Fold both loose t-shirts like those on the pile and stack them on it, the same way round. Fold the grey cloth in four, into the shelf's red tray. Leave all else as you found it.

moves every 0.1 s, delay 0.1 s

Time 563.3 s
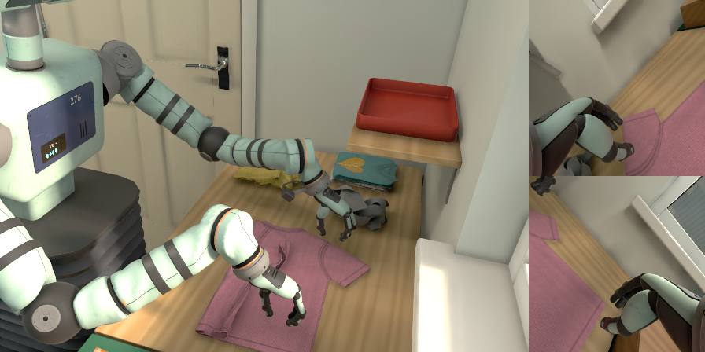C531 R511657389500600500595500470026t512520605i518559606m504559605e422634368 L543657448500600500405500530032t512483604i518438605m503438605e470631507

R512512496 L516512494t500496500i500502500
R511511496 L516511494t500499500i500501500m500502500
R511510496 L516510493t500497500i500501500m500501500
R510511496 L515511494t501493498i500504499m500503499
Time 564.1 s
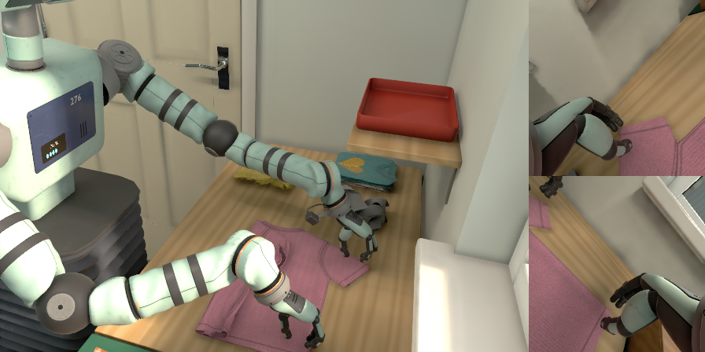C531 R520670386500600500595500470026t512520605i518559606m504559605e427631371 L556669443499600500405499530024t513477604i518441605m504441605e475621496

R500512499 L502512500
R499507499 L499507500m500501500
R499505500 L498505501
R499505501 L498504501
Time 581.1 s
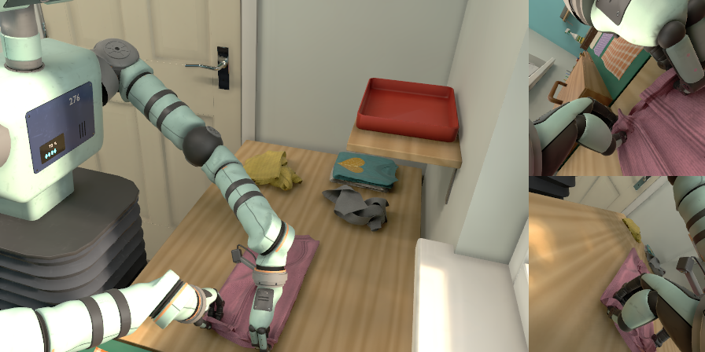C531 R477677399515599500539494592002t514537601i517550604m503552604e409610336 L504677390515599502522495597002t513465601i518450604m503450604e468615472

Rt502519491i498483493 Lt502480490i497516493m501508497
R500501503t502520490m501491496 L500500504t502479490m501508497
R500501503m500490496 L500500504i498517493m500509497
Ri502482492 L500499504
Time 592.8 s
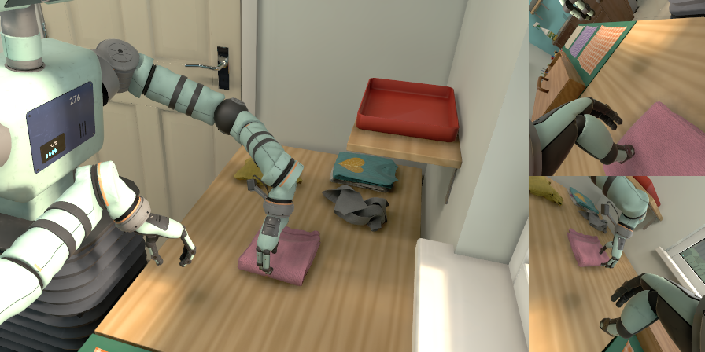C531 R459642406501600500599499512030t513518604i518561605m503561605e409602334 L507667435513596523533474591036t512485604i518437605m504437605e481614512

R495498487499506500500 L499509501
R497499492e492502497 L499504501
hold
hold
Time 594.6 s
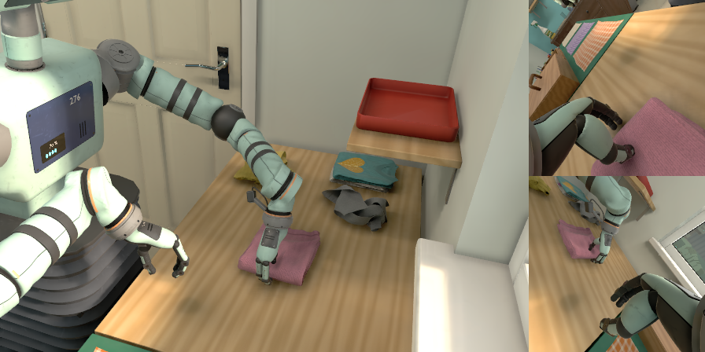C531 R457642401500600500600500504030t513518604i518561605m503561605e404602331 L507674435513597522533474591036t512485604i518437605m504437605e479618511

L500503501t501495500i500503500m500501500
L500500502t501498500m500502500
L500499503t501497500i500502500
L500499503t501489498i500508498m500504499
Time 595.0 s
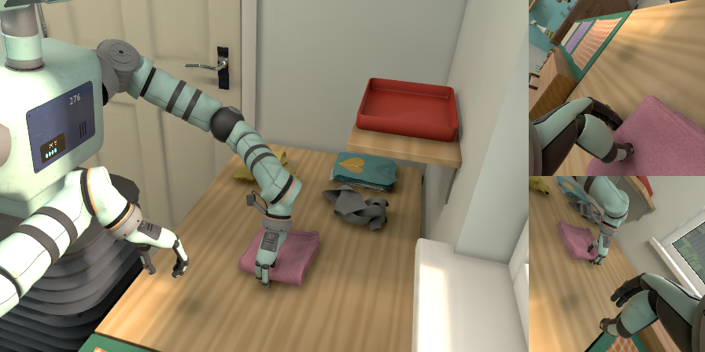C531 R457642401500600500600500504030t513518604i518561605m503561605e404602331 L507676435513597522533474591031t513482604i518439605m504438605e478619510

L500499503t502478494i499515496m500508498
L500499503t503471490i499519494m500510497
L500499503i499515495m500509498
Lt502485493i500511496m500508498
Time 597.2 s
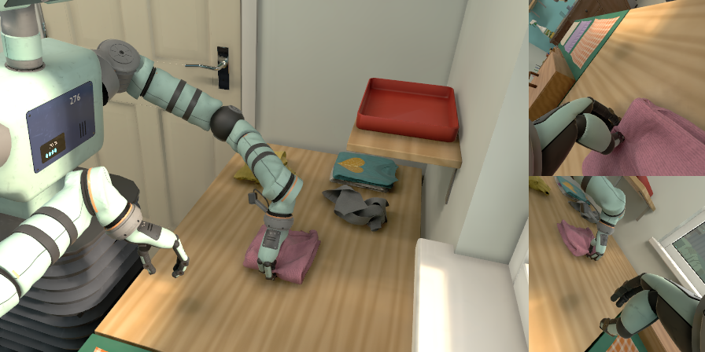C531 R457642401500600500600500504030t513518604i518561605m503561605e404602331 L508677439513597522533474591000t509463601i519455604m503452605e478619513

L500491502502500499500
L500488502502500499500
L500487503502500499500t507478489m501511495
L500487503502500499500
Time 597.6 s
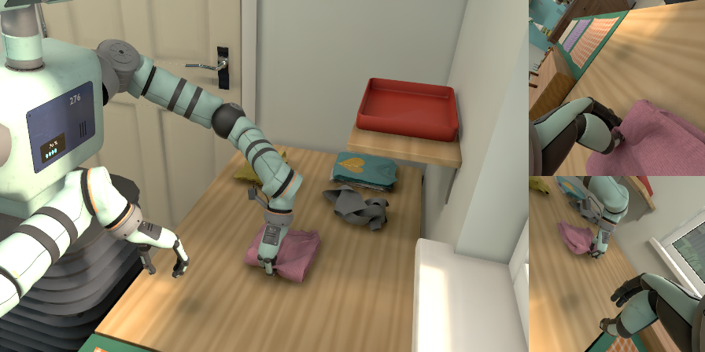C531 R457642401500600500600500504030t513518604i518561605m503561605e404602331 L508673439515596525532471590000t509463601i519456605m503452605e479618513

L499488502502500500500
L500487503i497517491m502511495
L501484506499500500500t507477488
L502483507498500501500
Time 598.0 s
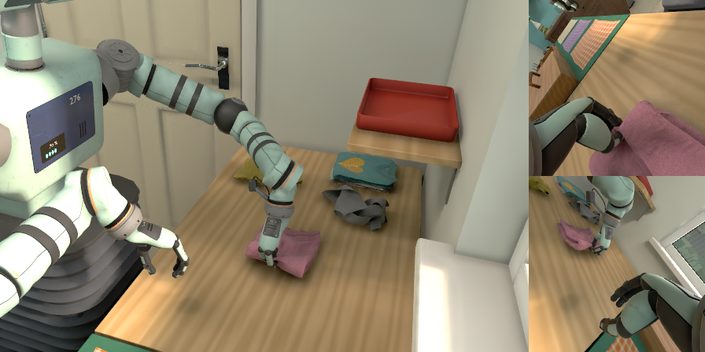C531 R457642401500600500600500504030t513518604i518561605m503561605e404602331 L509668440515595527532469590000t509462602i519456605m503452605e481614514

L502484507498500501500
L502484508498500501500i497518491
L501484507498500501500
L501488505
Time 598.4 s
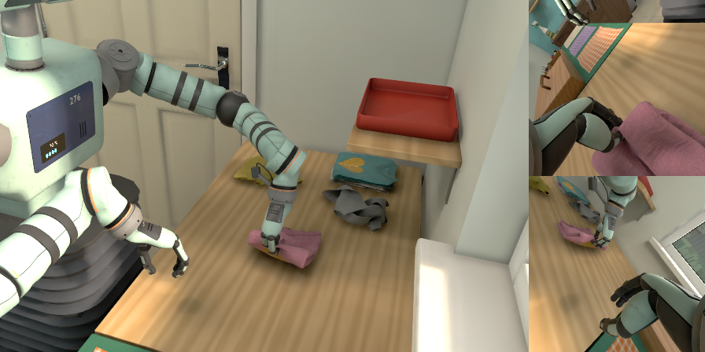C531 R457642401500600500600500504030t513518604i518561605m503561605e404602331 L510661444514596524533473591000t509462602i519455605m504452606e482611518

L500494503m500512494
hold
hold
hold
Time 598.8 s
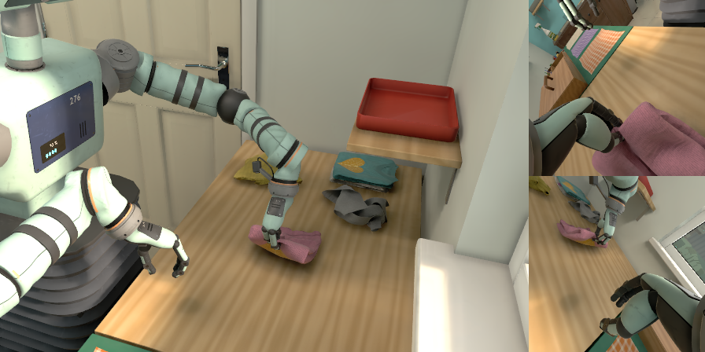C531 R457642401500600500600500504030t513518604i518561605m503561605e404602331 L510659444514596523533473591000t508462602i518455605m502452605e482610520

L499497501499500500500
L501490506498500500500
L503483511497500501500
L503480513496500502500
L503480514496500502500
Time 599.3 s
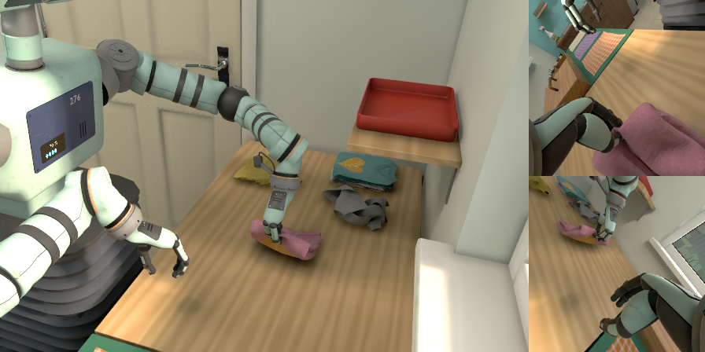C531 R457642401500600500600500504030t513518604i518561605m503561605e404602331 L511656447513597521533476591000t508462602i518456605m502452605e482609523

L504480514497500501500
L504480513497500501500
L503481514496500502500
L504483515495500503500
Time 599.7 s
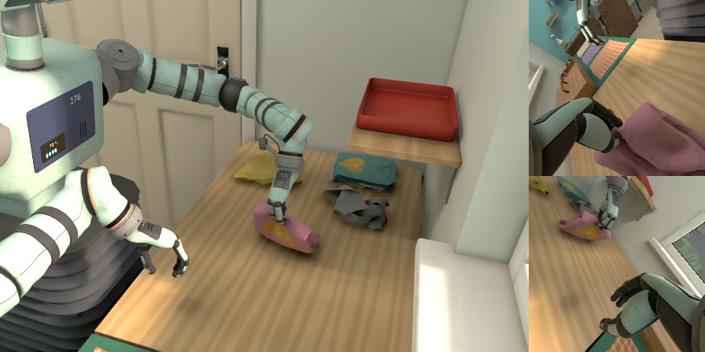C531 R457642401500600500600500504030t513518604i518561605m503561605e404602332 L513647452511598515533482593000t508462602i518456605m501452605e482605529

L505484516495500503500
L504483516495500502500
L504483515495500502500
L504483515495500503500
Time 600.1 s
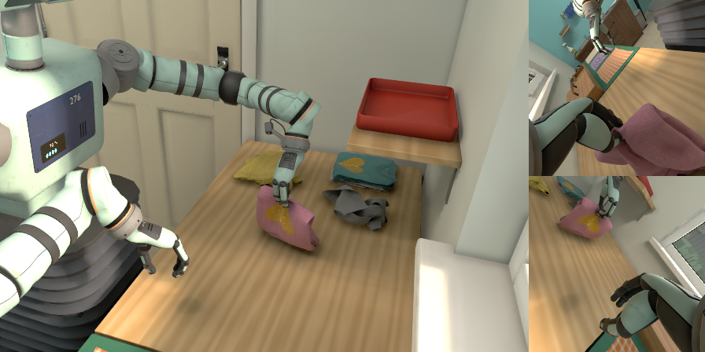C531 R457642401500600500600500504030t513518604i518561605m503561605e404602332 L515640459508599507534491594000t508462602i518456605m501452605e481603536

L504483515495500503500
L504484515495500503500
L504484515496499503500
L504484514495497503500
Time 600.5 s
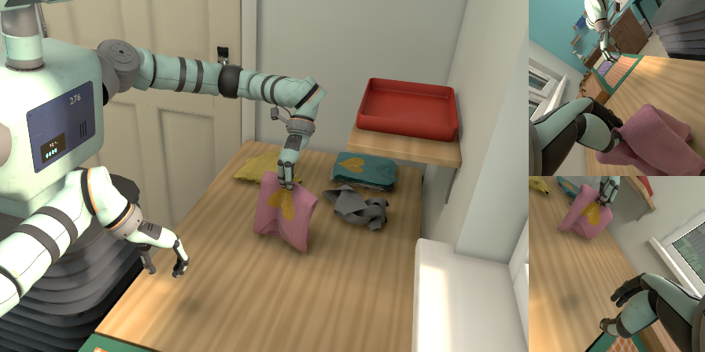C531 R457642401500600500600500504030t513518604i518561605m503561605e404602332 L517634465503600499534500594000t508462602i518456605m501452605e479601541

L504483513495497503500
L503484513495497503500
L503484513495497503500
L503484513495497503500
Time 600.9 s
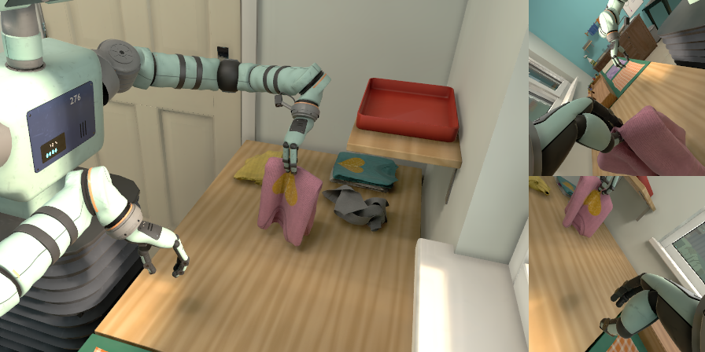C531 R457642401500600500600500504030t513518604i518561605m503561605e404602331 L519627471499600491530509595000t508462602i518456605m501452605e478598546

L502487510496495502500
L501490508497492501500
L501490507498491501500
L501490507498491500500
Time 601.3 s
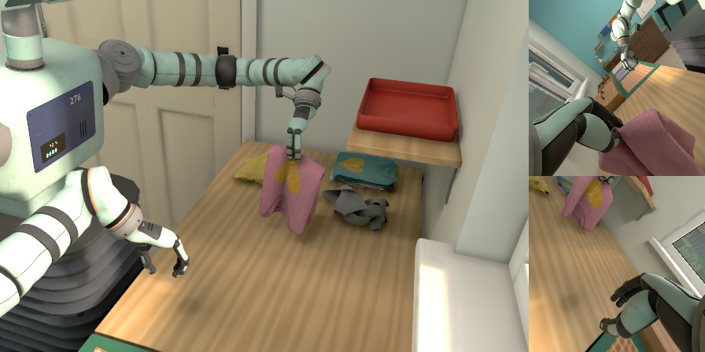C531 R457642401500600500600500504030t513518604i518561605m503561605e404602331 L520621476497599485521516596000t508462602i518456605m501452605e475597551

L501490507498491500500
L501490507498491500500
L501490506498491500500
L500491506498492500500
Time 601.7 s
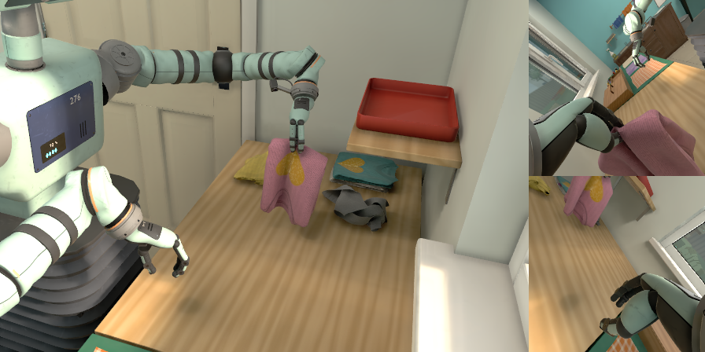C531 R457642401500600500600500504030t513518604i518561605m503561605e404602331 L521618479499598481507519598000t508462602i518456605m501452605e472595556

L499494504498495500500
hold
hold
hold
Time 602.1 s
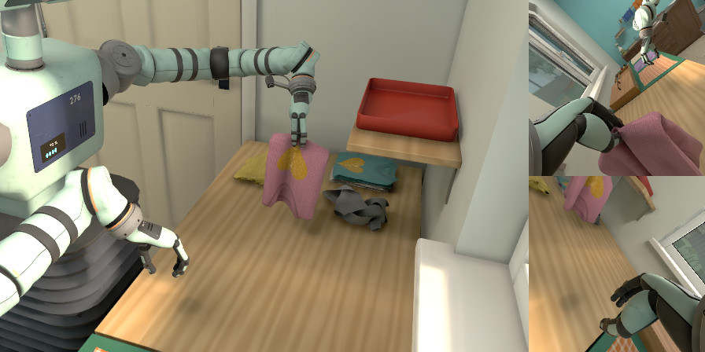C531 R457642401500600500600500504030t513518604i518561605m503561605e404602331 L521615480501598479499521598000t508462602i518456605m501452605e470594559

hold
hold
L498499499
hold
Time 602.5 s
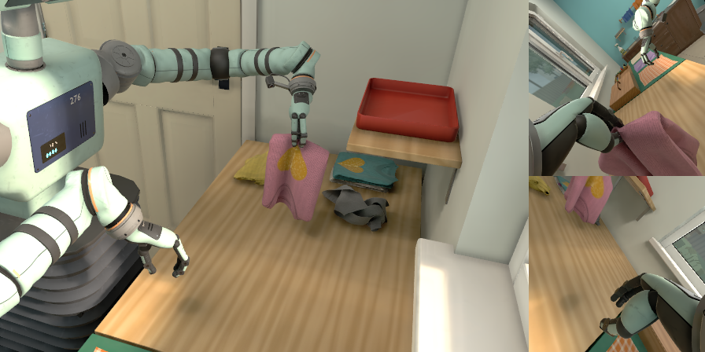C531 R457642401500600500600500504030t513518604i518561605m503561605e404602332 L521616480500598479500521598000t508462602i518456605m501452605e470594558

hold
hold
hold
hold
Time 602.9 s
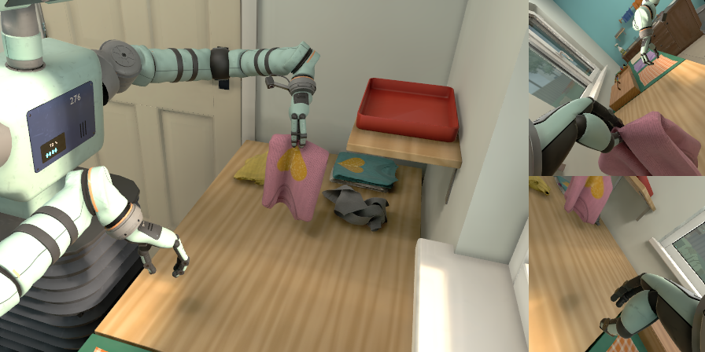C531 R457642401500600500600500504030t513518604i518561605m503561605e404602332 L521616480500598479500521598000t508462602i518456605m501452605e470594558

hold
hold
hold
hold
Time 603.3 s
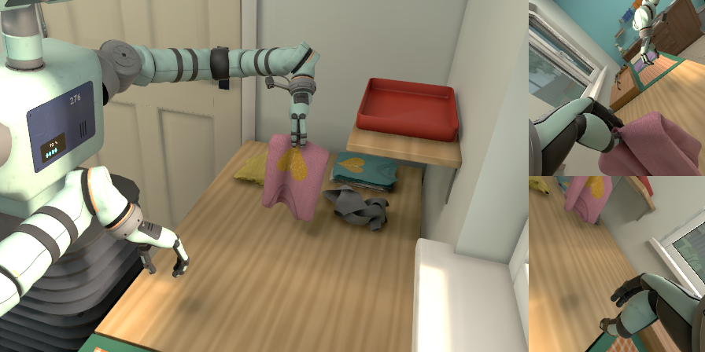C531 R457642401500600500600500504030t513518604i518561605m503561605e404602332 L521616480500598479500521598000t508462602i518456605m501452605e470594558

hold
hold
hold
L499497506498496500500
L500497511496491499500
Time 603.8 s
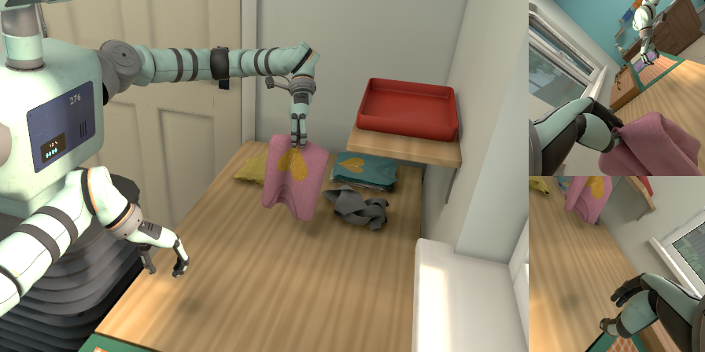C531 R457642401500600500600500504030t513518604i518561605m503561605e404602332 L521616480500598479500521598000t508462602i518456605m501452605e470594558

L501497513495490498500
L501496514495490498500
L500497514495490499500
L501497513495490499500
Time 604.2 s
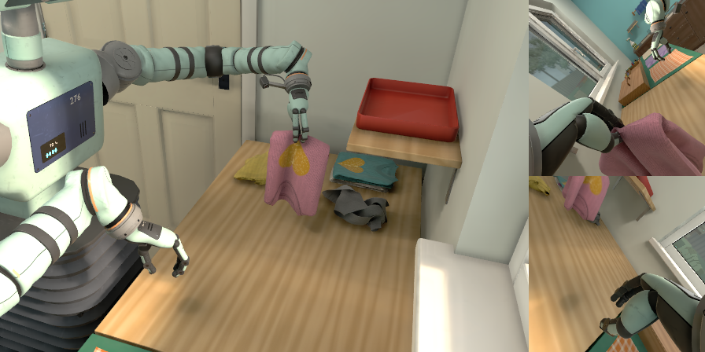C531 R457642401500600500600500504030t513518604i518561605m503561605e404602332 L522615485506596473486528595000t508462602i518456605m501452606e464594565

L501497512495490499500
L501497513495490498500
L500497513495490498500
L500497513495490499500e487493511
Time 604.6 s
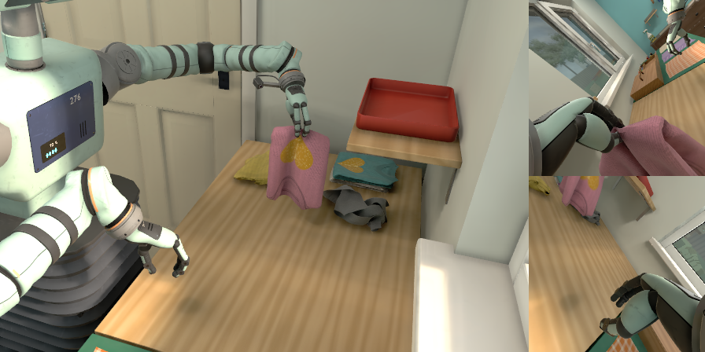C531 R457642401500600500600500504030t513518604i518561605m503561605e404602331 L523614491513593467472536589000t508462602i518456605m501452606e457594572

L501497513495490499500e486493511
L500497512495490498500
L500497512495489498500
L501497512496489498500
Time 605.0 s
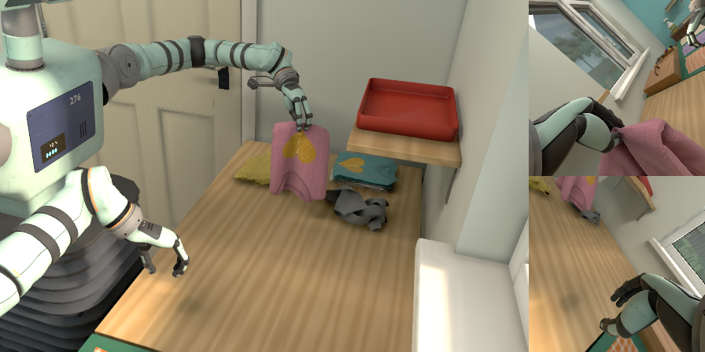C531 R457642401500600500600500504030t513518604i518561605m503561605e404602331 L524614497520590462460543581000t508462602i518456605m501452606e450591577

L502498512496490498500
L502499511497489497500
L502499510497489496500
L503498510497489496500
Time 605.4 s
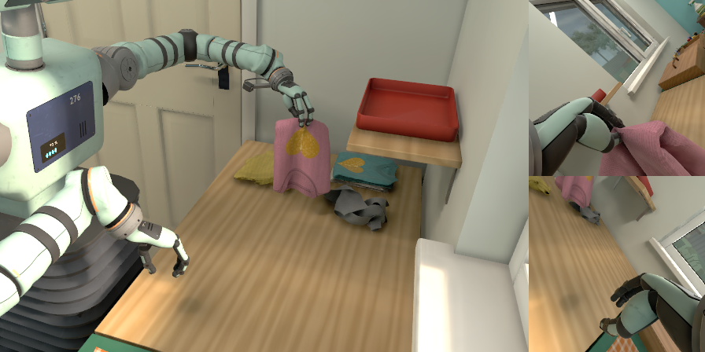C531 R457642401500600500600500504030t513518604i518561605m503561605e404602331 L526613502530587461448549570000t508462602i518456605m501452606e444587581

L503499510497489496500
L502499507497490496500e499452495
L500498506497492496500e503447489
L501496510498491496500
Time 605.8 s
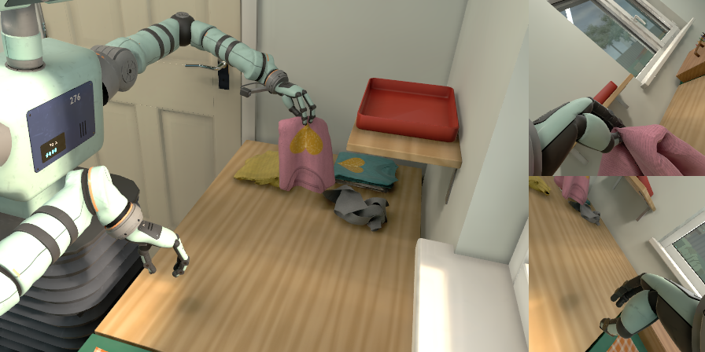C531 R457642402500600499600500504030t513518604i518561605m503561605e404602332 L528614506541583462441556559000t508462602i518456605m501452606e442573581

L503498512498489497500
L503500513498488497500
L503500513497488496500
L503499512497489496500
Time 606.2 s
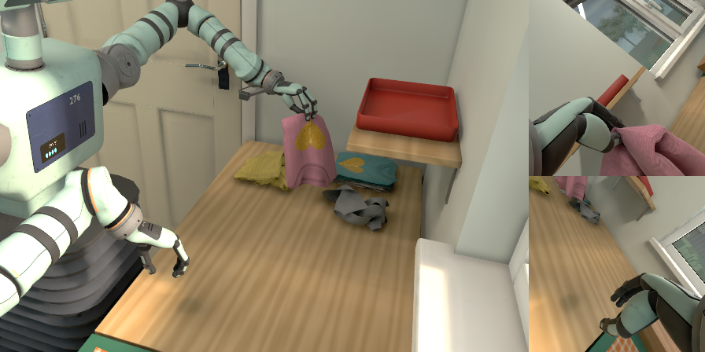C531 R457642401500600500600500504030t513518604i518561605m503561605e404602332 L530613511551579467436561547000t508462602i518456605m501452606e441563579

L502499510497489496500
L502498510498489496500
L502499510498489496500
L503499510497489496500
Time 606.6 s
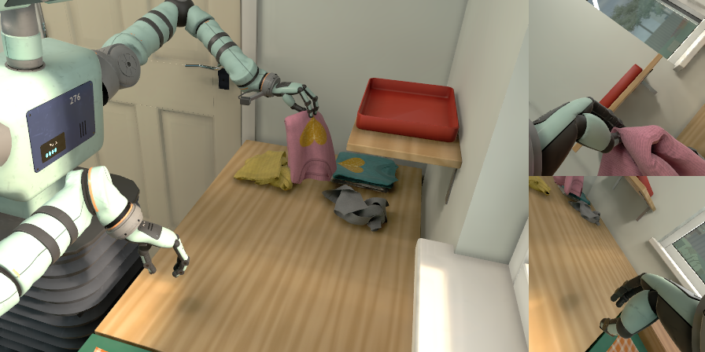C531 R457642401500600500600500504030t513518604i518561605m503561605e404602332 L532613516561574473433567533000t508462602i518456605m501452606e440563579

L502499508497491497500
hold
L499498500
hold
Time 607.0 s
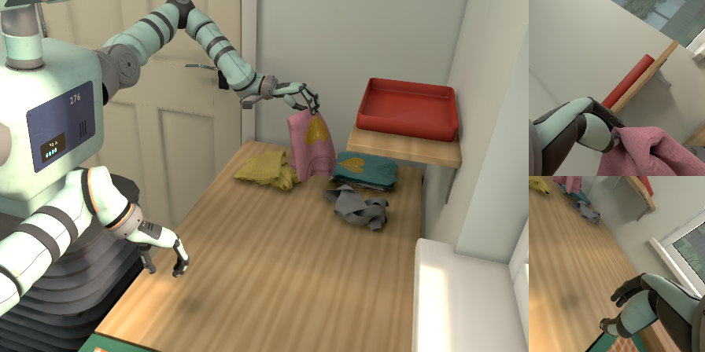C531 R457642401500600500600500504030t513518604i518561605m503561605e404602332 L533613519567571478432570522000t508462602i518456605m501452606e441564579

hold
hold
hold
hold
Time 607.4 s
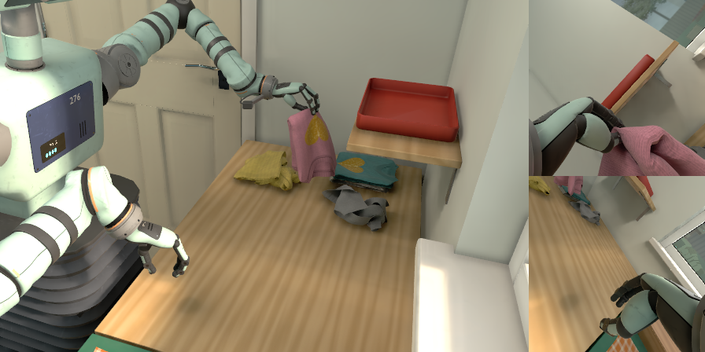C531 R457642401500600500600500504030t513518604i518561605m503561605e404602332 L533613519567571478433570522000t508462602i518456605m501452606e441564579

L499497499
hold
hold
hold
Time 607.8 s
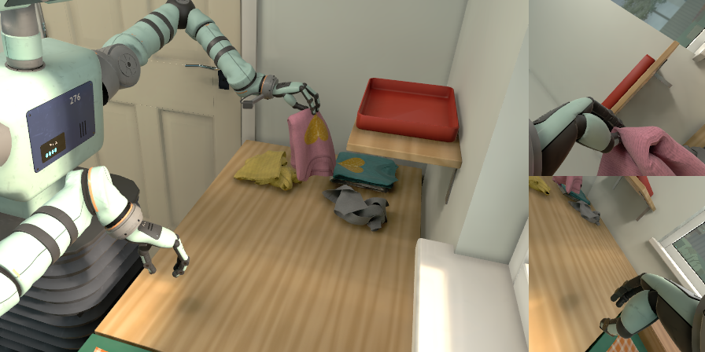C531 R457642401500600500600500504030t513518604i518561605m503561605e404602332 L534613519567571478433570522000t508462602i518456605m501452606e441564579

hold
hold
hold
hold
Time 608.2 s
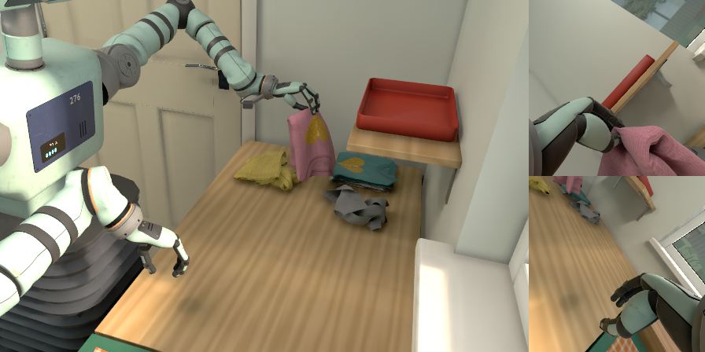C531 R457642401500600500600500504030t513518604i518561605m503561605e404602332 L534613519567571478433570522000t508462602i518456605m501452606e441564579

hold
hold
hold
hold
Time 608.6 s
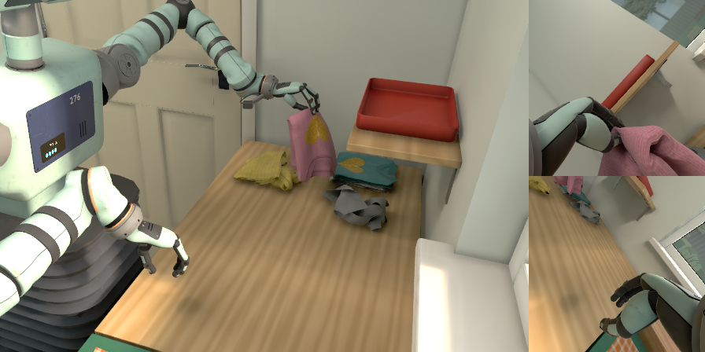C531 R457642401500600500600500504030t513518604i518561605m503561605e404602332 L534613519567571478433570522000t508462602i518456605m501452606e441564579

hold
hold
hold
hold
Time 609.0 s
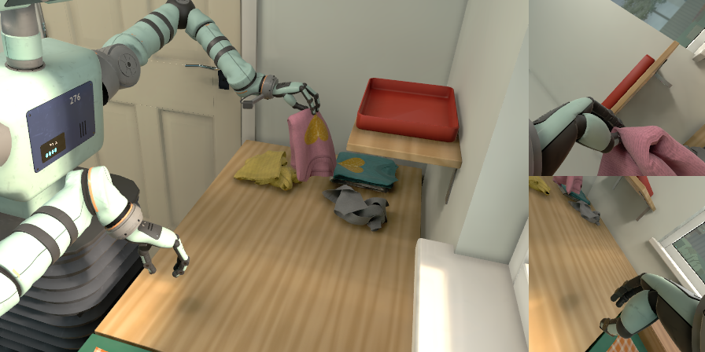C531 R457642401500600500600500504030t513518604i518561605m503561605e404602332 L534613519567571478433570522000t508462602i518456605m501452606e441564579

hold
hold
hold
hold
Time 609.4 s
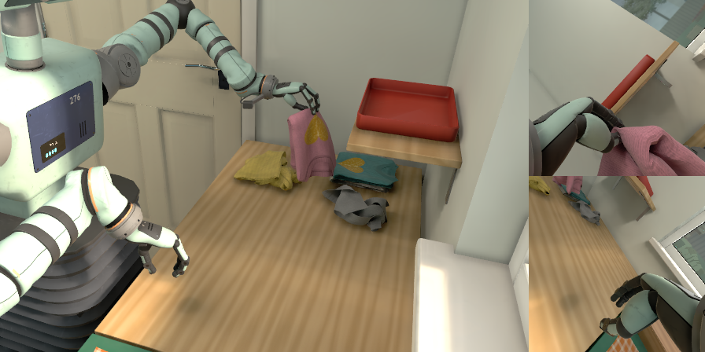C531 R457642401500600500600500504030t513518604i518561605m503561605e404602332 L534613519567571478433570522000t508462602i518456605m501452606e441564579

hold
hold
hold
B500505500
B500518501
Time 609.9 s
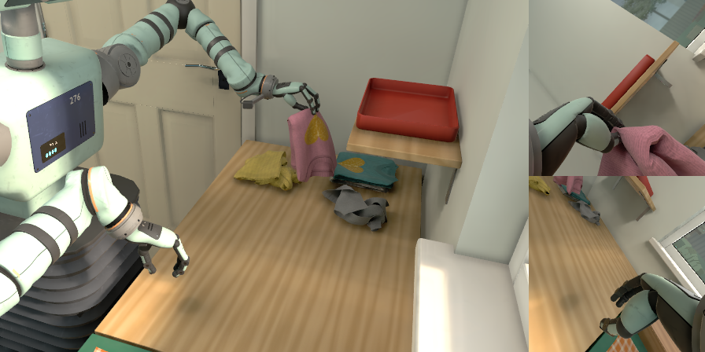C531 R457642401500600500600500504030t513518604i518561605m503561605e404602332 L534613519567571478433570522000t508462602i518456605m501452606e441564579

B501533502
L501502508499499500500 B501541502
B500539502
B500529502
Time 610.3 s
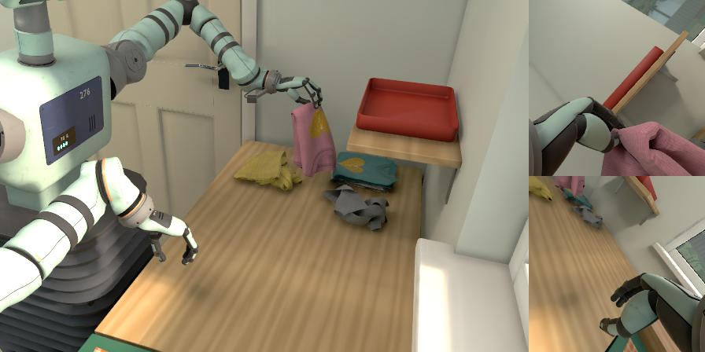C531 R462643413500600500600500505030t513518604i518561605m503561605e409602344 L537613531567571479432571521000t508462602i518456605m501452606e445564591

hold
hold
hold
hold
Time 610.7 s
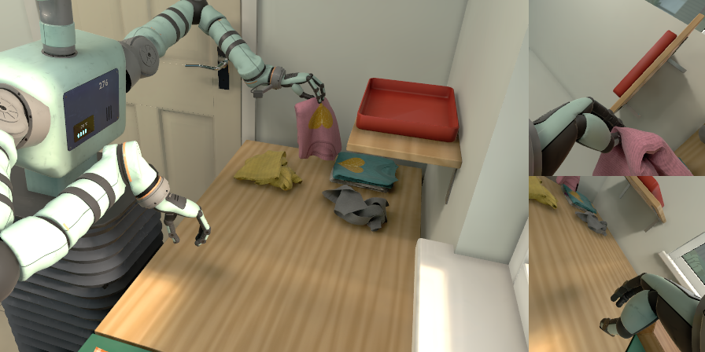C531 R464642422500600499600500505030t513518604i518561605m503561605e410601350 L539613540567571479432571521000t508462602i518456605m501452606e446564599

hold
hold
hold
hold
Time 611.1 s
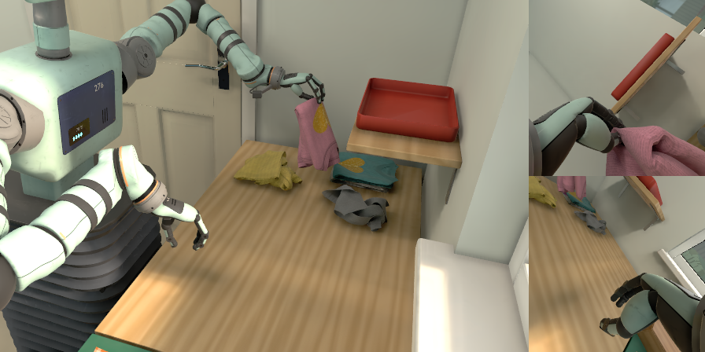C531 R464642421500600500600500505030t513518604i518561605m503561605e411602350 L540613539567571479432570521000t508462602i518456605m501452606e446564598

hold
R498499498 L498497498
hold
L502500503500498499500
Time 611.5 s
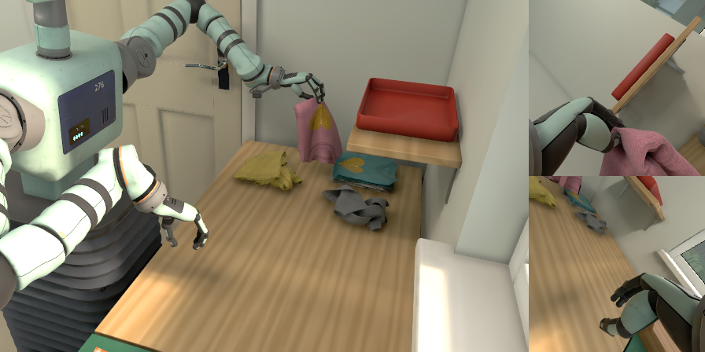C531 R464642421500600500600500505030t513518604i518561605m503561605e411602350 L539613539567571479432571521000t508462602i518456605m501452606e446564598

L507500507500496498500
L510500509499494498500
L510500509499493497500
L510500508500494497500
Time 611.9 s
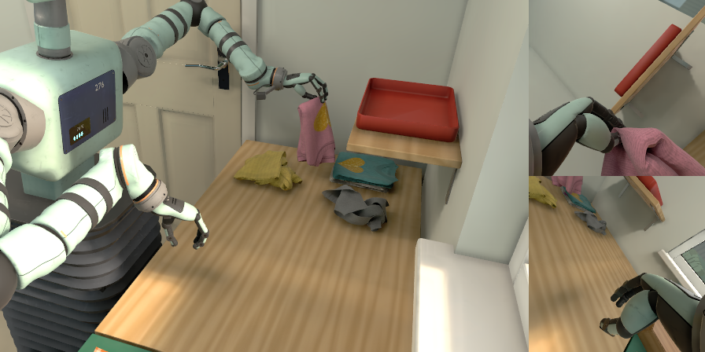C531 R464642421500600500600500505030t513518604i518561605m503561605e411602350 L543614542570569483433572517000t508462602i518456605m501452606e448567598

L511500509500494497500
L511500509499493497500
L511500509499493497500
L511501508500493496500
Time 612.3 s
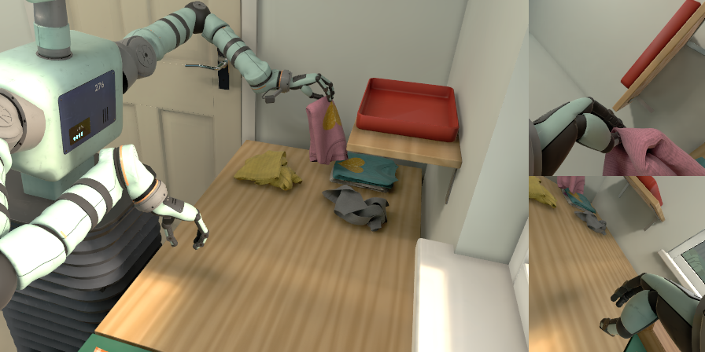C531 R464642421500600500600500505030t513518604i518561605m503561605e411602350 L548615546574566489435575510000t508462602i518456605m501452606e450572598

L511502508500493496500
L512502507500493496500
L513502507500492496500
L513503507500492496500
